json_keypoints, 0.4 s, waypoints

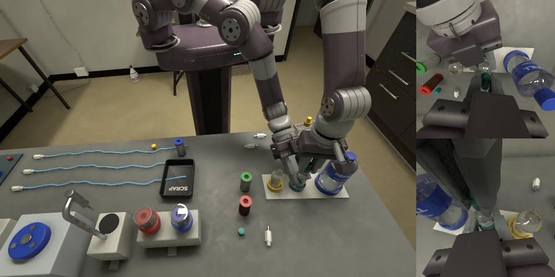R 548 154 55, 83 11 -55, 15 -99 2, 34. L 550 157 116, 1 -1 -100, 35 94 -1, 21. Base. Camera 793 -141 596, -66 7 -75, 19 98 -7
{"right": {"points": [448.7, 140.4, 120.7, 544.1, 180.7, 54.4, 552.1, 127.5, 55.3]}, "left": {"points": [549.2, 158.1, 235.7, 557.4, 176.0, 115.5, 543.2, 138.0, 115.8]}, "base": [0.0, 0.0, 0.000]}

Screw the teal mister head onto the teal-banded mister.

{"right": {"points": [449.0, 140.3, 120.4, 546.9, 164.1, 54.4, 549.9, 144.2, 54.8]}, "left": {"points": [549.1, 157.4, 233.2, 553.6, 165.8, 113.1, 546.5, 146.8, 113.3]}, "base": [0.0, 0.1, 0.000]}
